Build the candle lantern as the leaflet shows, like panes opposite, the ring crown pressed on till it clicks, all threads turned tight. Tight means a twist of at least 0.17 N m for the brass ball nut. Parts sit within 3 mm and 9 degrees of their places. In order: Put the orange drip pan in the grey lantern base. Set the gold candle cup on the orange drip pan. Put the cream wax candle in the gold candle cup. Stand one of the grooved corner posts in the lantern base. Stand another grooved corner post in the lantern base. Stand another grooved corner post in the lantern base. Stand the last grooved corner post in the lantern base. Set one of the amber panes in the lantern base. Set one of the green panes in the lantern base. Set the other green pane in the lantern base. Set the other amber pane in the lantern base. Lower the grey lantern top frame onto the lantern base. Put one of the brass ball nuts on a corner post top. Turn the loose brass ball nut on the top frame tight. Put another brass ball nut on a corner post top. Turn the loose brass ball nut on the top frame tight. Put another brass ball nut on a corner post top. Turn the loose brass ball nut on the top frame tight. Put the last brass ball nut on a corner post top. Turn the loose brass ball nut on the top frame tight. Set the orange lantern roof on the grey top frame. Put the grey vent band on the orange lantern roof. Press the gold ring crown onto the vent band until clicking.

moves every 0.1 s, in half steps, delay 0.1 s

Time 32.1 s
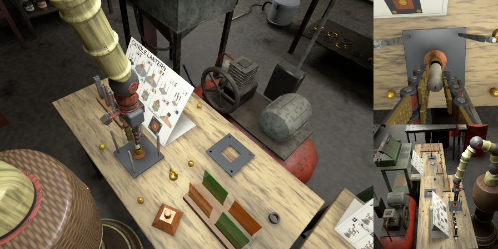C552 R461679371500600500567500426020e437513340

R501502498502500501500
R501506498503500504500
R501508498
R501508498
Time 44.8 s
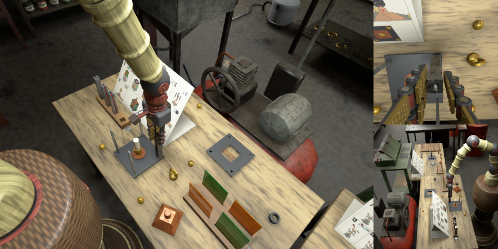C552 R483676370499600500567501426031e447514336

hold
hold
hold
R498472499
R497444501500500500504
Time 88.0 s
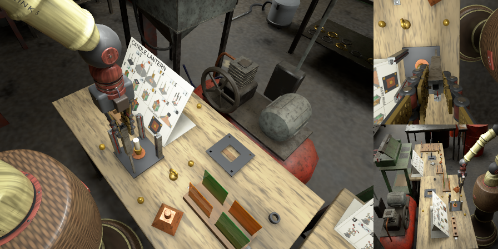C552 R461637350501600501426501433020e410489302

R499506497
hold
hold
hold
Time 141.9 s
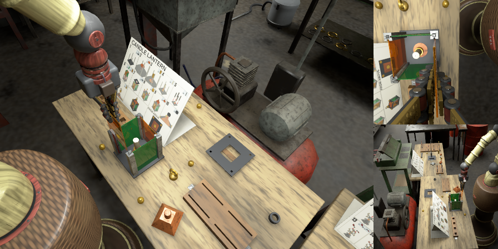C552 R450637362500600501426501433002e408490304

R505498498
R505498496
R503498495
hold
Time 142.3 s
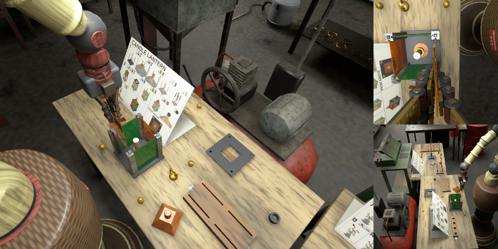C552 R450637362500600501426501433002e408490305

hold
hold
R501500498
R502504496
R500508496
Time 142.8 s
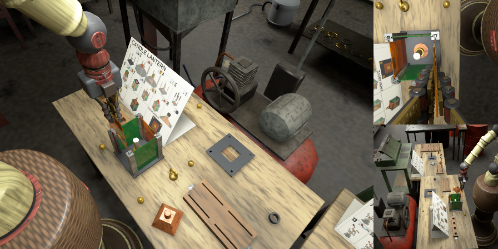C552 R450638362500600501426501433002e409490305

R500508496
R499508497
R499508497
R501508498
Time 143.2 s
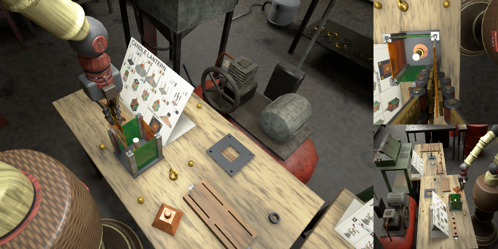C552 R450640361500600501426501433002e410491307

R502508496
R502504496
hold
R499498497
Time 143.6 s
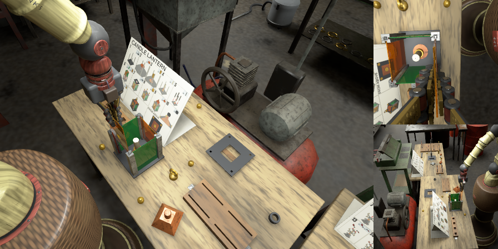C552 R451642362500600501426501433002e411491308

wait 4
R500496496
R498496495
hold
hold
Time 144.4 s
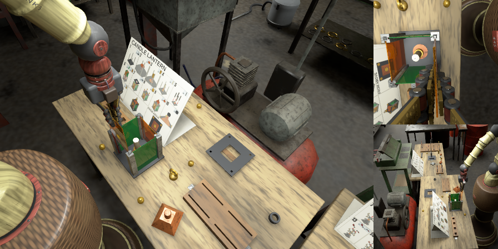C552 R450642361500600501426501433002e411491308

hold
R502520496
R502546496
R502574496
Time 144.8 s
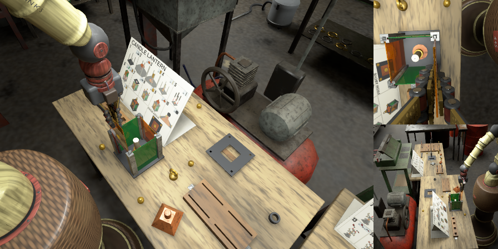C552 R450646361500600501426501433002e413493311

R503586499
R502594496
R500592496
R500580496
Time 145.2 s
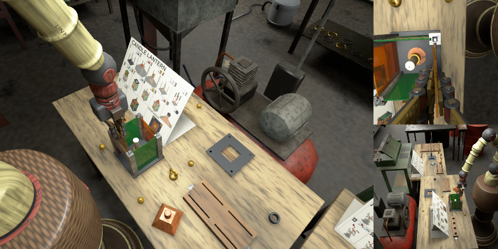C552 R451665361500600501426500433002e424502324

R500564496
R500540496
R500522496
R502508496
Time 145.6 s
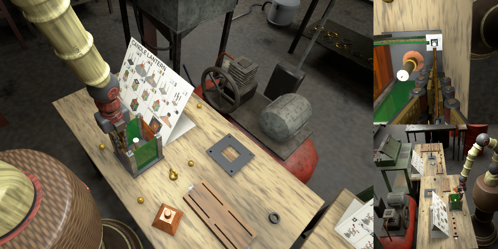C552 R451676361500600501426501433002e429508331

hold
hold
hold
R499496497
hold
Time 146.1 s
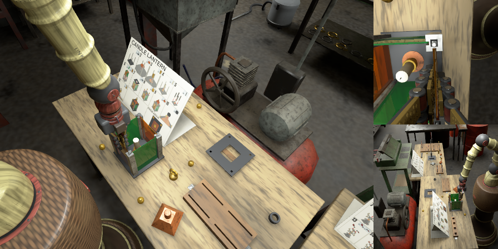C552 R451676361500600501426501433002e429509332

hold
hold
R502498496500500500510
R502498496500500500508
hold
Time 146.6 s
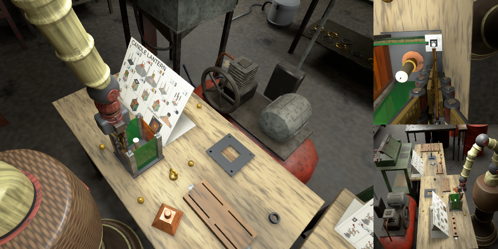C552 R451676361500600501426501433004e429509332

hold
R501496498
hold
hold
hold
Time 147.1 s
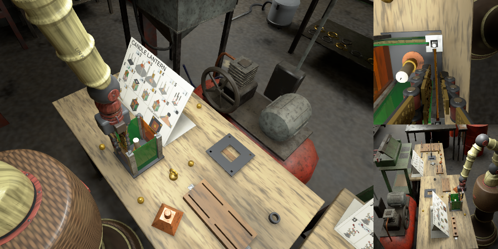C552 R451676361500600501426501433014e429509332

R501474498
R504448497500500500540
R524430497501498498540
R544432494500494500540
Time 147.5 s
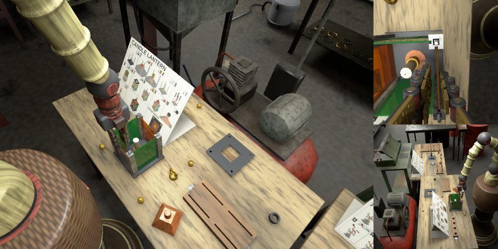C552 R452668361501600501426502432014e425503326

R577444496500488500540
R600460500497484501540
R613480497497480501540
R617494497498478499540
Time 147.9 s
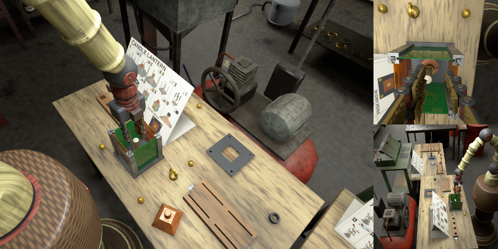C552 R470659361500600501434501425040e431501322

R615512494500476500540
R612524495499474497540
R608538494499472497539
R607544496499472497500
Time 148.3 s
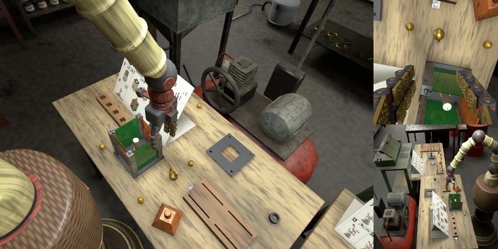C552 R493664361500600501448500415076e445508325

R605552495501472498500
R604554497501474498500
R602556496499474497500
R601556498499474497500
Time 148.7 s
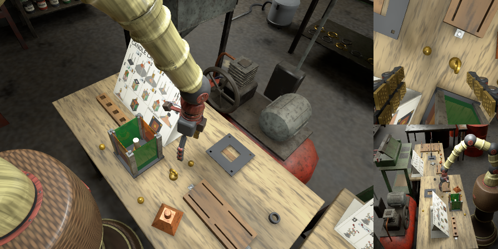C552 R515675360499600500465500406097e462521328

R599556497501474498500
R599556497501476498500
R600556495499478497500
R601554498500480496500
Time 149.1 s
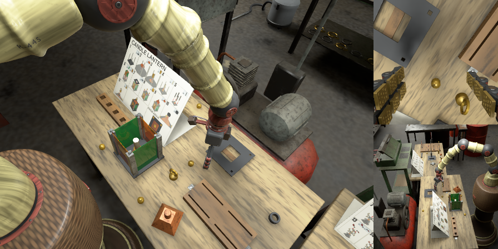C552 R536686360499600500481500402097e476536330

R598554499502482496500
R593552500502484496500
R574542497499488497500
R553530499499492497500
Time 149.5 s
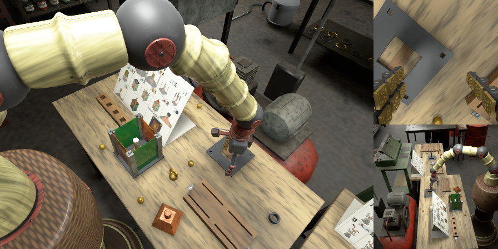C552 R555697359499600500492500400097e488552330

R527514501
hold
R498496499
hold
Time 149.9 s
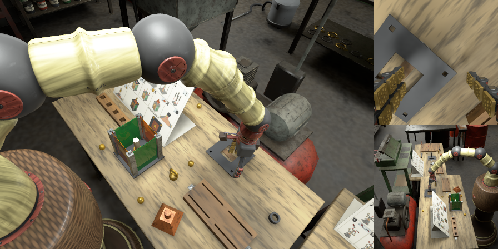C552 R558699359500600500494500400097e489555330

hold
hold
hold
R496496503
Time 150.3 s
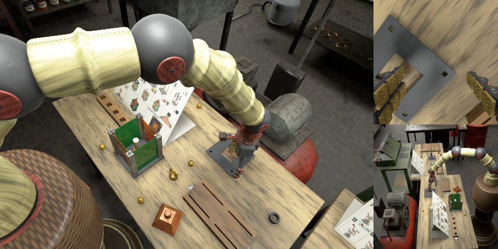C552 R559699359500600500494500400097e489555330

hold
R495496502
hold
hold
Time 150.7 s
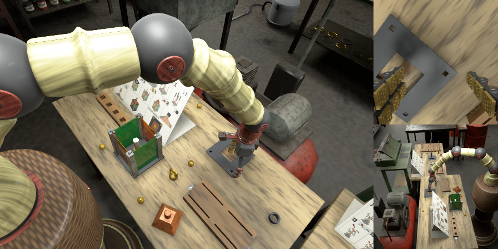C552 R558699360500600500494500400097e489555330

hold
R495516502500498500500
R492536502
R490544501500498500500
R496534500
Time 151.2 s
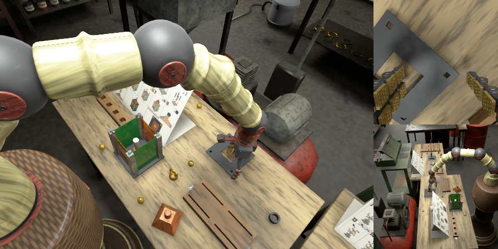C552 R557705360500600500495500400097e490560331

R498516499
R496504498
hold
R496496500500500500477
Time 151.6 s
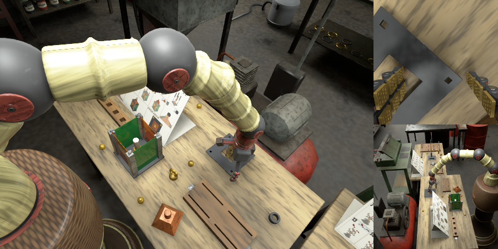C552 R557708360500600500495500400097e491561331

hold
hold
hold
hold
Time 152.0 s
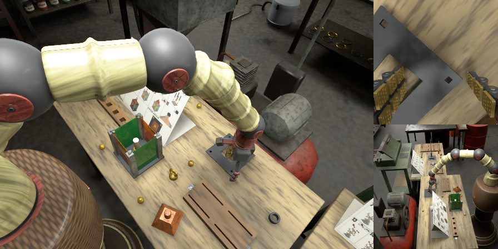C552 R557708360500600500495500400096e491562331

hold
hold
R498496499
hold
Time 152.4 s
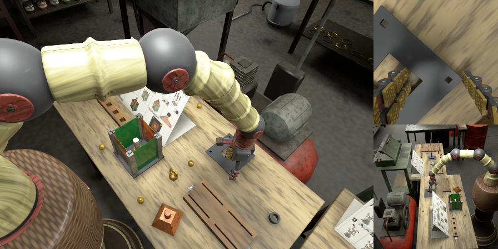C552 R557708360500600500495500400083e491562331

hold
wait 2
R496474500
R489448499
R477414501
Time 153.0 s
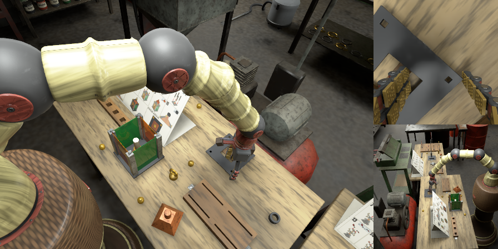C552 R557707360499600499495499400083e490559331

R457392500
R440384497
R434386496
R434392496
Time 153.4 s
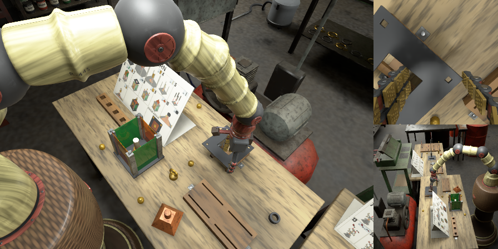C552 R548687359501600499495499400083e480538329

R433396498
R433396498
R431394497
R431392497
